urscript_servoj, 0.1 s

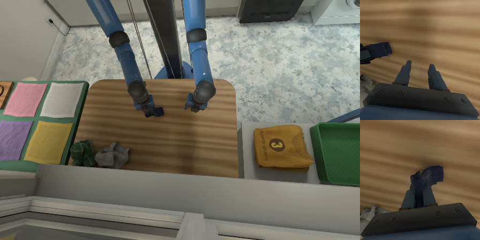R joints -27 17 83 -5 -100 7, 494 -24 213, 3 -8 -100, -32 94 -8, 20. L joints 9 11 93 18 -109 -12, 488 216 239, -5 -31 -95, 13 94 -31, 44. Torso joints 717. Base. Camera 812 276 1028, -31 -14 -94, -8 99 -12
servoj([-0.4730, 0.2889, 1.4401, -0.0844, -1.7384, 0.1300]) # right
rq_move(202) # right
servoj([0.1640, 0.1938, 1.6212, 0.3215, -1.8985, -0.2073]) # left
rq_move(135) # left
set_torso([0.717])
set_base([0.000, 0.000, 0.0000])

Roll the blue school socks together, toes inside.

servoj([-0.4720, 0.2723, 1.5106, -0.1608, -1.8127, 0.1411]) # right
rq_move(207) # right
